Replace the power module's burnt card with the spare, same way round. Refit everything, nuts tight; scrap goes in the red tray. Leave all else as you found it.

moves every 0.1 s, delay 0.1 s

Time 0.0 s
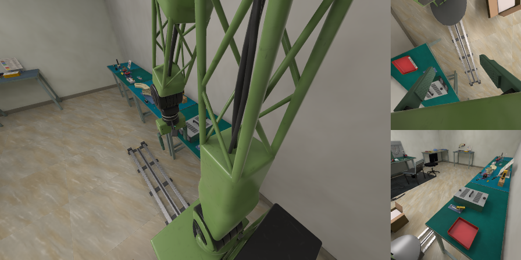C542 R479618354501600499415500447104e517465292

hold
R500501500
R500505500e500505500
R500510500e500510499
R500514500e501515499
R500518500e500518499
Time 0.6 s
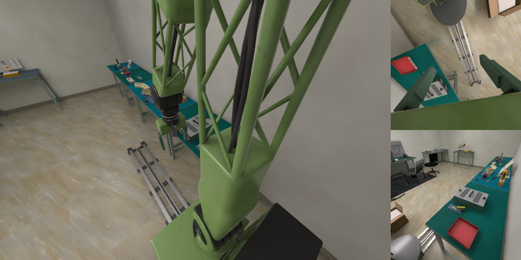C542 R479618354501600499415500447104e516465292

R500522500e499521501
R500526500e497522505
R500525500e497521504
R500522500e499521501
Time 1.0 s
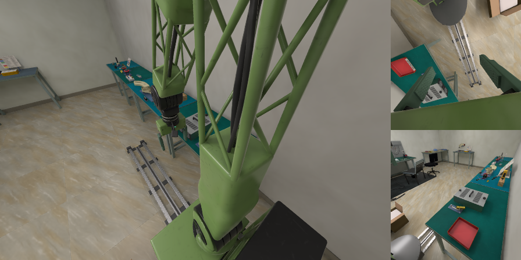C542 R479620354501600499415500447104e515467294

R500520500e500521499
R500520500e500521499
R500521500e500521500
R500520500e500521499
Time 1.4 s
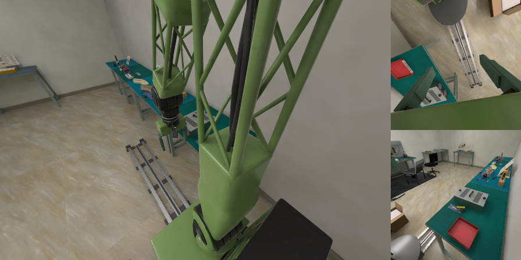C542 R479620354501600499415500447104e516466294

R500521500e500521500
R500520500e500521499
R500521500e500521500
R500520500e500521499
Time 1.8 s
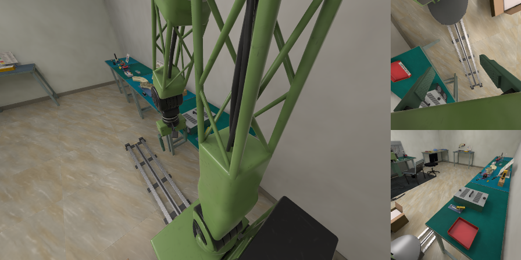C542 R479620354501600499415500447104e516467294

R500521500e500521500
R500520500e501521499
R500520500e501521499
R500520500e500521500
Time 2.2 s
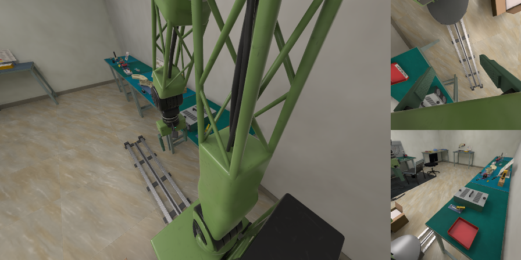C542 R479620354501600499415500447104e516466293

R500521500e500520500
R500522500e499521501
R500520500e500521499
R500520500e500521500
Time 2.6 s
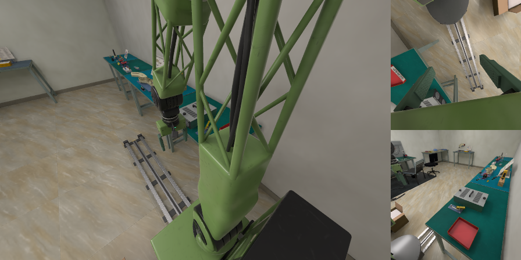C542 R479620354501600499415500447104e516467293

R500520500e500520500
R500520500e500520499
R500518500e501520498
R500516500e502520496
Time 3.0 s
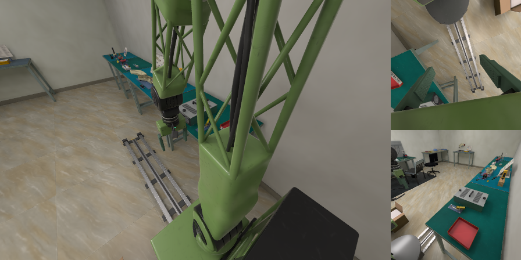C542 R479620354501600499415500447104e516467293

R500512500e503517495
R500507500e502511496
hold
hold
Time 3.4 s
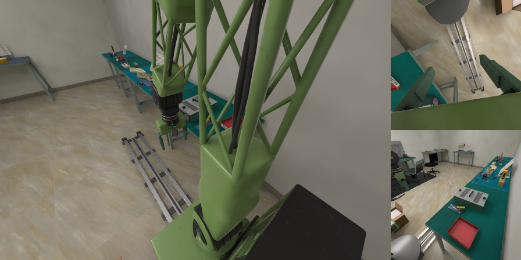C542 R479618354501600500415500447104e517465291

hold
B500500496
B500500486
B500500473
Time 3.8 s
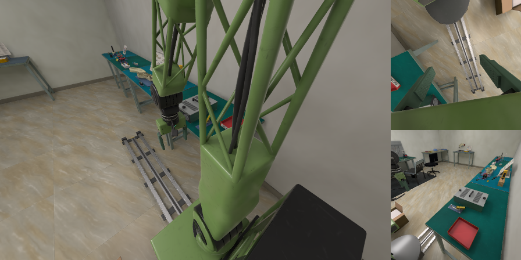C542 R479618354501600499415500447104e517465292

B500500461
B500500450
B500500441
B500500433
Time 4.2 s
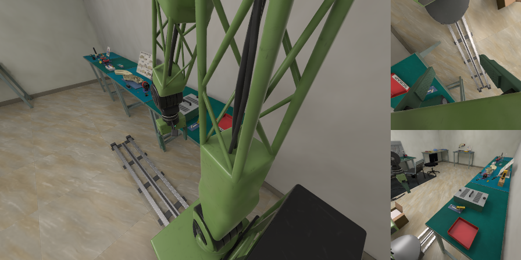C542 R479618354500600499415500447104e517465292

B500500428
B500500424
B500500423
B500500423
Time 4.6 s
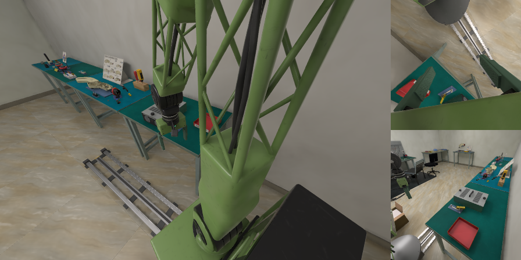C542 R479618354500600499415500447104e517465292

B500500427
B500500432
B500500439
B500500448
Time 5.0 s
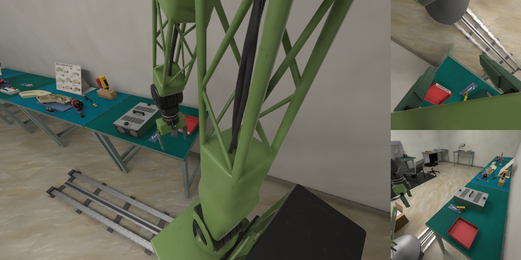C542 R479618354500600499415500447104e517465292

B500500459
B500500471
B500500483
hold
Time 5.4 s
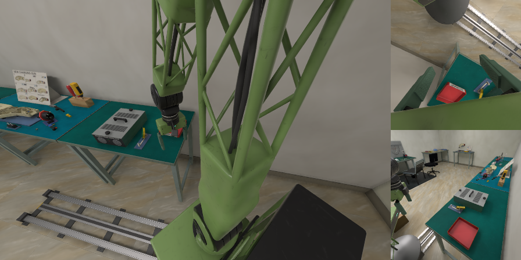C542 R479618354500600499415500447104e517465292

hold
hold
hold
R494501502500503500460
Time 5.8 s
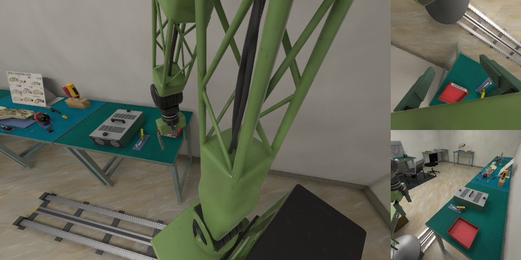C542 R479618354501600499415500447104e517465292

R487503505500507500460
R475506510500514500460
R464508514500520500460
R455511518500524500472
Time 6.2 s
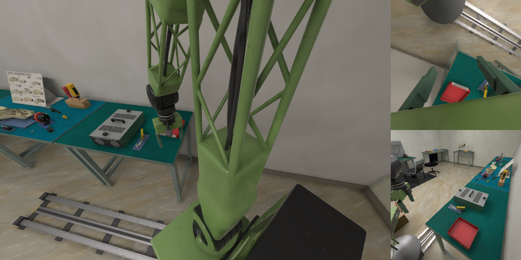C542 R471620357501600499408500460077e510466300

R451512520500526500500
R449512521500528501500
R448511521501528501500
R449511521501528501500
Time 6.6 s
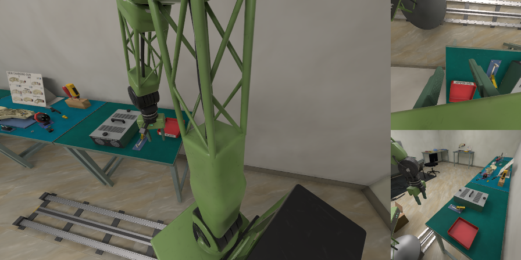C542 R453624364501600499400501494056e498469311

R449512520500528501500
R449512521500528501500
R449511521500528500500
R449511521500528500500
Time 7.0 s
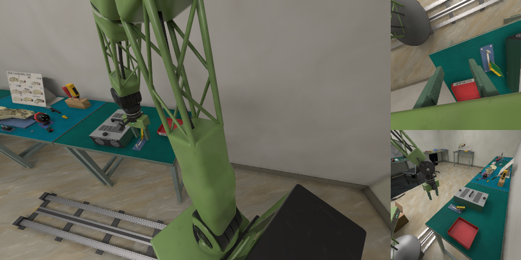C542 R428629374501600499408501540056e477477326

R449512520501528501500
R449512520501528501500
R449511521500528501500
R449512522500528501500
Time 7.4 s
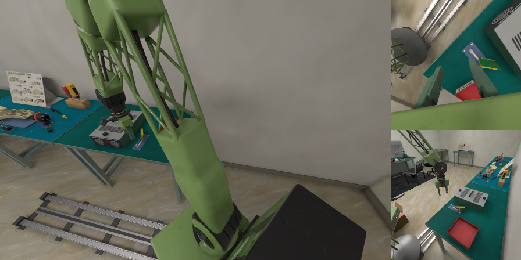C542 R406634383501600500433501574056e461485335

R449512520501528501500
R449512520501528500500
R449511521500527500500
R449511520500527501500
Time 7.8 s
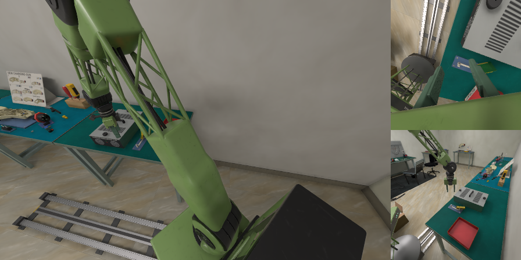C542 R384639392501600500469501595056e445495343

R451511519501527501500
R456511518501525501500
R461509516500522501500
R471506512500516500500
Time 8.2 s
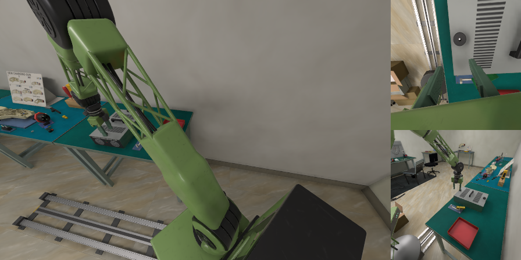C542 R366644399501600500502500600056e435503348

R480504508500511500500
R490503504500506501500
R496501502
hold
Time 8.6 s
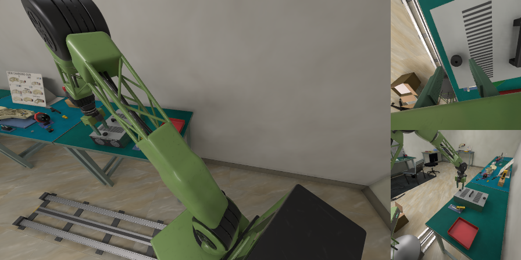C542 R356646403500600499521501598056e429509351

hold
hold
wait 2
R501505500501500500486
R501510501501500500480
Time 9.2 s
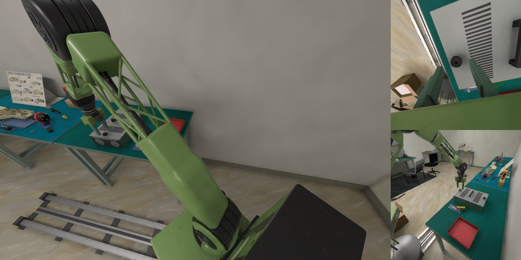C542 R356646403500600499521501598056e429509351

R500517501
R500521501
R500518500
R500511500
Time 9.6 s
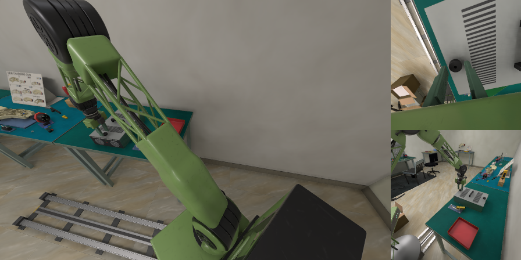C542 R356653403500600500520500598036e426513353

R500504500
hold
R500500500500500500480
hold
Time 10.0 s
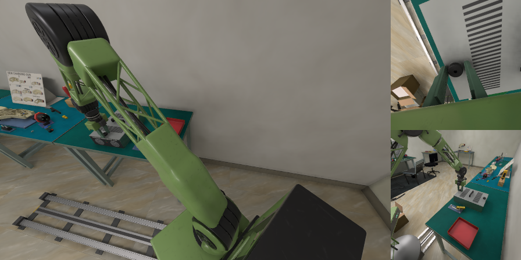C542 R356655403500600500520500598036e425513353

hold
hold
hold
hold
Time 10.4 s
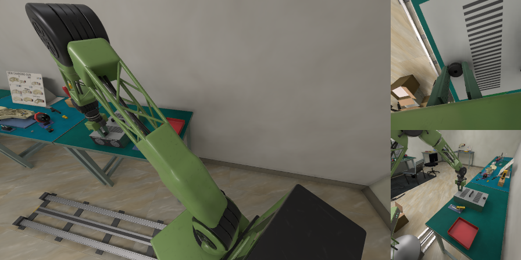C542 R356655403500600500520500598027e425513353

hold
hold
R500499500500483500500
R500499500500466500500
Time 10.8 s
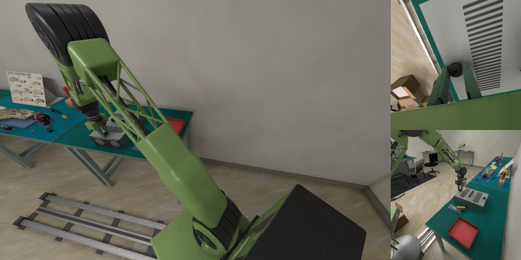C542 R356655403500600500511500599026e425513353

R500499500500459499500
R500499500500458499500
R500499500500458500500
R500499500500458500500
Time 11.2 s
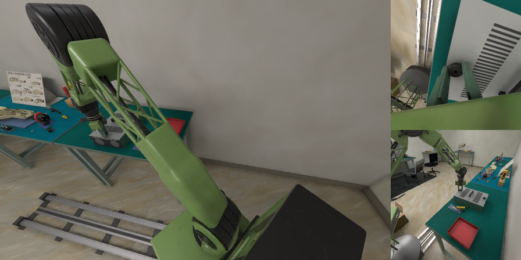C542 R356655403500600500458500591026e425513353

R500499500500459499500
R500499500500459500500
R500499500500458500500
R501499499501458499500
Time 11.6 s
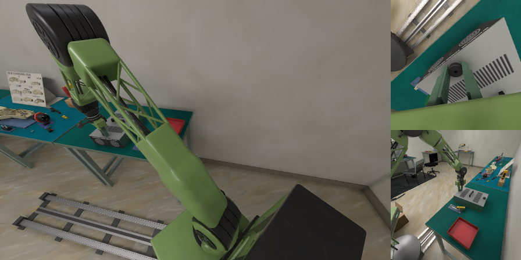C542 R356655403500600500410500543026e425513354

R501499499501459500500
R501499499500459500500
R501499499500458499500
R501499499500458500500
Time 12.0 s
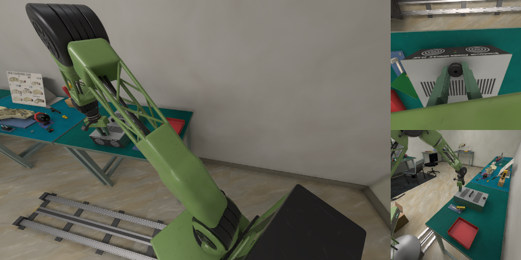C542 R356655403500600500402500482026e425513353

R501499499500459500500
R501499499500459499500
R501499499500459500500
R502499499500458500500
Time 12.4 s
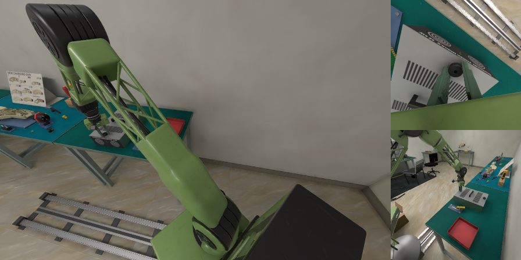C542 R356655403500600500430500429026e425513353

R502499499501458500500
R502499499501459500500
R502499500500459499500
R502499500501458499500
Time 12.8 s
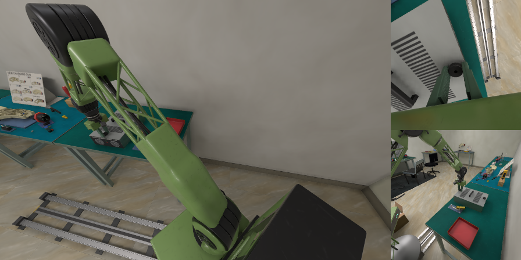C542 R356655403500600500485500401026e425513354

R502499500501458499500
R502499500501459499500
R502499500501459500500
R502499501501459500500
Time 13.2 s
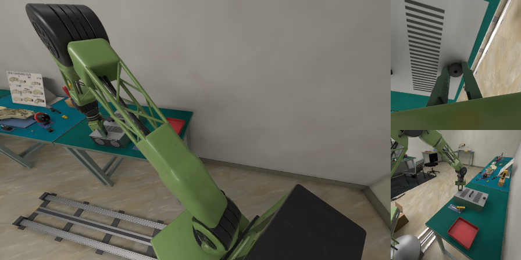C542 R356655403500600499545500411026e425513353

R502499501501458500500
R502499501501458500500
R502499501501459500500
R501499501501459500500
